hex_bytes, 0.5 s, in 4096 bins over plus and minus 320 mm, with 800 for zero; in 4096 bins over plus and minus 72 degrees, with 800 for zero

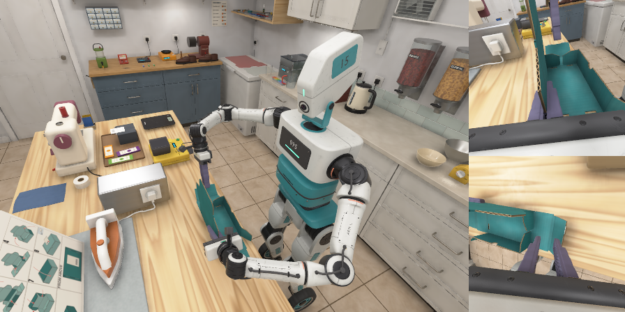R -104 792 843, 14 93 -33, -37 36 86, 29. L -63 814 607, -37 42 83, 92 1 40, 2. Base. Camera 874, 2 59 80, 100 -4 0

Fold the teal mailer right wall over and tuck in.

8059F6875A8C8007F2FFF800800800800800800FFF800800800
